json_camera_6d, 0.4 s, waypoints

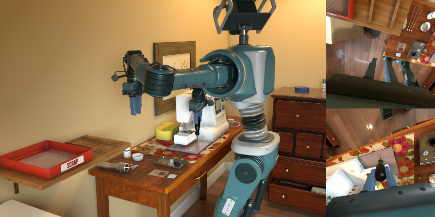R 184 63 1760, 3 89 46, -58 39 -72, 25. L -107 12 1318, 1 98 22, 48 -20 85, 24. Base. Camera 1382, -2 -98 -21
{"right": {"position": [0.184, 0.063, 1.760], "rotation": [0.814, 0.248, -0.525, -0.580, 0.387, -0.716], "gripper": 0.025}, "left": {"position": [-0.107, 0.012, 1.318], "rotation": [-0.877, -0.094, 0.472, 0.481, -0.196, 0.854], "gripper": 0.024}, "base": [0.000, 0.000, 0.000]}

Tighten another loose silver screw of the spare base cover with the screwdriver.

{"right": {"position": [0.184, 0.063, 1.762], "rotation": [0.963, -0.152, 0.220, 0.266, 0.438, -0.859], "gripper": 0.000}, "left": {"position": [-0.107, 0.012, 1.318], "rotation": [-0.877, -0.094, 0.472, 0.481, -0.196, 0.854], "gripper": 0.025}, "base": [0.000, 0.000, 0.000]}
